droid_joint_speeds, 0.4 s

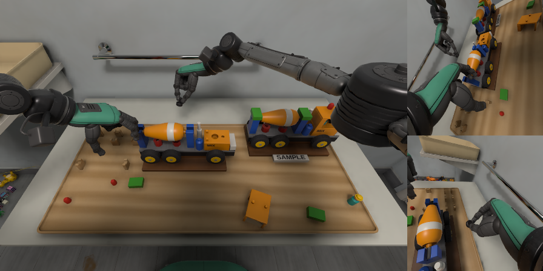R joints 89 11 -92 48 127 -51 -28, 610 72 913, -27 30 -91, 59 80 9, 0, tips 15 40 124, 16 58 125, 7 44 67, -10 42 60, -22 41 54. L joints 30 76 -27 125 85 -58 -13, 422 221 919, 0 1 -100, -62 79 1, 72, tips 15 -3 124, 23 -91 126, 6 -90 125, -10 -40 66, -22 -40 59. Torso joints 244. Base. Head 0 43. Camera 136 0 1292, 64 0 -77, 0 -100 0

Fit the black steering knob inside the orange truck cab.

[-0.05, 0.06, 0.12, -0.01, 0.15, -0.08, 0.03, 1.00, 0.003, 0.000, 0.000, 0.000, 0.000, 0.000, 0.000, 0.000, 0.000, 0.000, 0.000, 0.000, 0.000, 0.000, 0.000, -0.40, -0.29, 0.50, 0.02, -0.13, -0.17, 0.00, 0.44, 0.000, -0.030, 0.000, 0.000, 0.025, 0.000, 0.000, 0.027, 0.000, 0.000, 0.000, 0.000, 0.000, 0.000, 0.000, 0.001, 0.000, 0.000, 0.000, 0.00, 0.00]
